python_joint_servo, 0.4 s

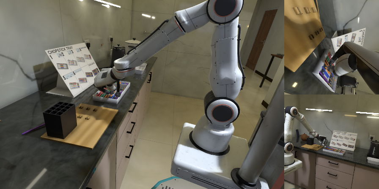R joints -5 8 125 -98 31 49, 633 -88 913, 13 -65 -75, 98 20 -1, 0, tips 22 54 176, 23 77 178, 9 64 90, -15 61 80, -31 59 72. Torso joints 440. Base. Camera 162 647 1309, 31 -85 -42, -92 -37 9
arm.servo_j([-0.085, 0.132, 2.185, -1.717, 0.544, 0.859])
arm.gripper.move(0.000)
arm.move_thumb(0.022, 0.054, 0.176)
arm.move_index(0.023, 0.077, 0.178)
arm.move_middle(0.009, 0.064, 0.090)
arm.move_ring(-0.015, 0.061, 0.080)
arm.move_little(-0.031, 0.059, 0.072)
torso.move(0.440)
base.move(0.000, 0.000, 0.000)

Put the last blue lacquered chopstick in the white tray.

arm.servo_j([-0.084, 0.161, 2.194, -1.803, 0.541, 0.951])
arm.move_thumb(0.023, 0.062, 0.174)
arm.move_index(0.024, 0.069, 0.176)
arm.move_middle(0.009, 0.063, 0.090)
arm.move_little(-0.030, 0.059, 0.073)
